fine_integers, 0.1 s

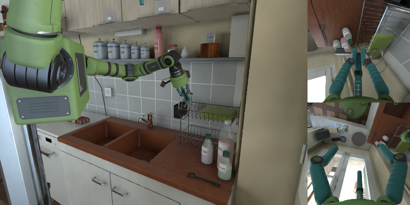R 334 -104 1534, 0 0 -100, 0 100 0, 102. L 594 202 1161, 41 14 -90, 12 97 20, 12. Camera 233 -656 1376, 21 95 -24, 98 -22 -2
33424,-10353,153359,6,31405,27,10194,59410,20202,116128,2168,27125,2427,1221

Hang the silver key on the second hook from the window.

33405,-10346,153367,6,31403,23,10197,63166,21091,119928,3812,25333,3097,0
